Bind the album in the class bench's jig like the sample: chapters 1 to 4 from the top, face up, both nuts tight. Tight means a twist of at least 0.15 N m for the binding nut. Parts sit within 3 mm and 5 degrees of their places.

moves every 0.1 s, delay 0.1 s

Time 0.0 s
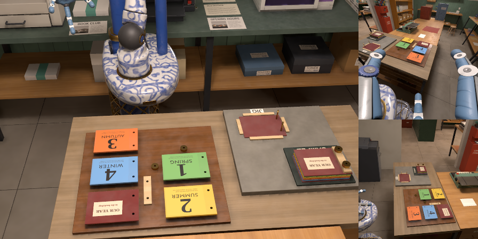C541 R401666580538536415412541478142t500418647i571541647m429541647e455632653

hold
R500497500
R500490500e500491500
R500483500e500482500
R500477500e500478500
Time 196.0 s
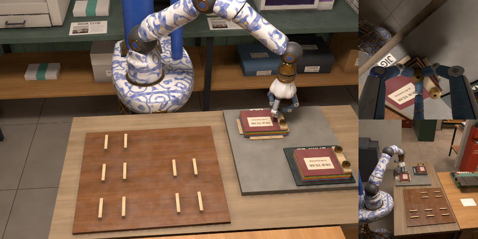C541 R590736528500600500546500411018t500482631i515507631m486510632e521638554

R500499500500514500500
R499499500500509500500
R499499500500507500500i484498490m512485488
R499499500500506500500
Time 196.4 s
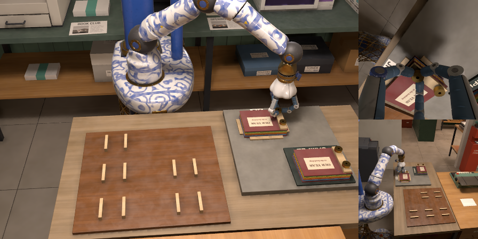C541 R590736528500600500526500404018t500482631i515505631m487511632e521638555

R499499500500506500500i484499491m511483488
R499499500500506500500
R499499500500506500500
R499499500500506500500
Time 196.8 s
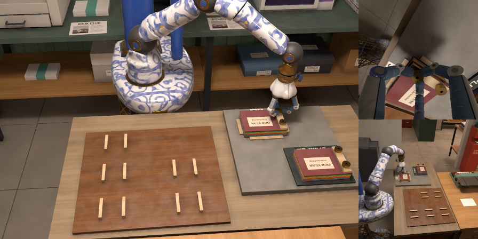C541 R590736528500600500517500401018t500482631i514506631m487512632e522638556

R499499501500506500500t500511493m510482488
R499499501500506500500
R499499501500507499500
R499499501500507499500t500512493i488495492m509482488
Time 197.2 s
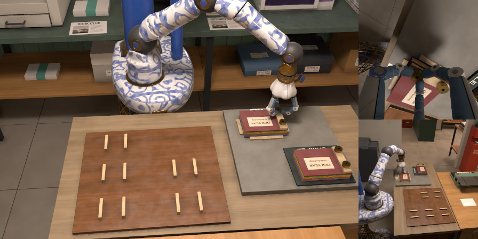C541 R590736528499600500509500400018t500481631i512509631m487511632e522638556

R499499501500506500500
R499499501500506500500
R500499500500499500500
hold
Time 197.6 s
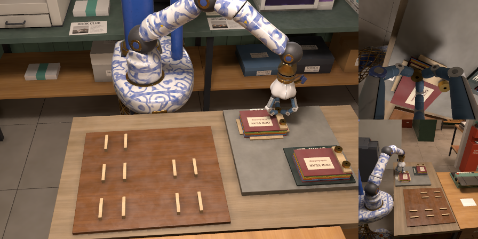C541 R590736528500600501500501400018t500481632i512509631m487511632e522638556

hold
Ri489495493m509482488
hold
Rt500509494i492496495m509488491
Rt500503498i497499498m503495497
R499498501t500499500i500501500m499500500
R499497501t500499500i501501500m499500500
R500495500t500499500i501501500m498500500
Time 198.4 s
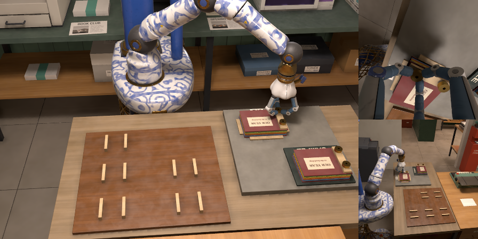C541 R590736528500600501503501400020t500480632i513509631m486512632e522638556

R500488500t500498499i501501499m498500499
R499478500t500494500i506503500m494502500
R498464499498500497500t500489501i512506500m489504500
R496453497495500494500t500488506i516507507m486506506
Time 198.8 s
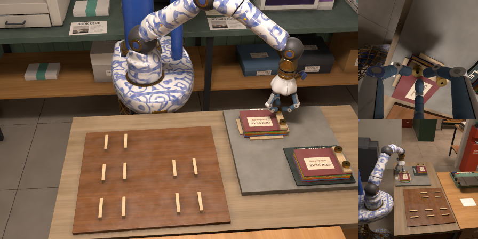C541 R590730528500600501503501400026t500477632i515511631m483512632e520636557

R488447489490500489500t500485512i516508512m487506510
R479448480486500483500t500485512i516508513m487507511
R470457469483500479500t500484508i516509508m483509509
R465467462482500479500t500485503i516509504m482510505
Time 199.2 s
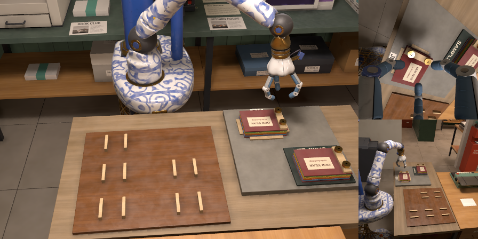C541 R586709522517598487502486401065t500458643i535521643m467520642e505621564

R465474461483500481500t500484501i516509501m482510502
R468479464486501484500t500480499i516509500m484509500
R476485472491501490500t500481500i516509500m484509500
R485491481495500495500t500484501i516509500m485509500
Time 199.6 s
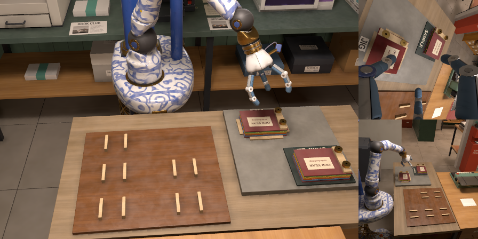C541 R573697507542584467495465406105t500440647i552530647m447531647e483611570

R493496490497500498500m489506500
R497498497t500494500
Rt500495499
Rt500498499
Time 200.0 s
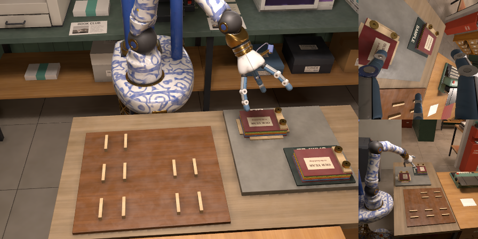C541 R568694500548578461492459409142t500421648i571541647m429541647e480610571

hold
hold
hold
hold
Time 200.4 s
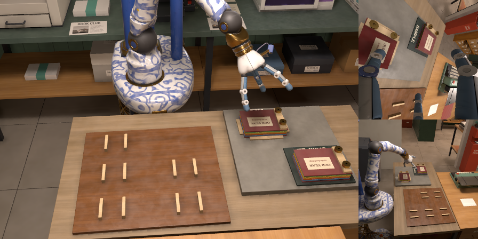C541 R568694500548578461492459409142t500418647i571541647m429541647e480610571

hold
hold
hold
hold
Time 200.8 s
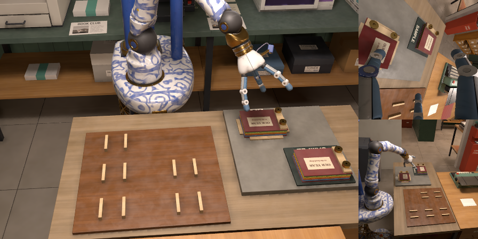C541 R568694500548578461492459409142t500418647i571541647m429541647e480610571

hold
hold
hold
hold
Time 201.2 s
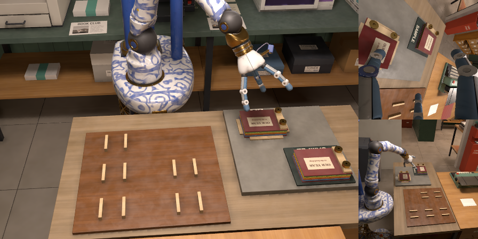C541 R568694500548578461492459409142t500418647i571541647m429541647e480610571

done
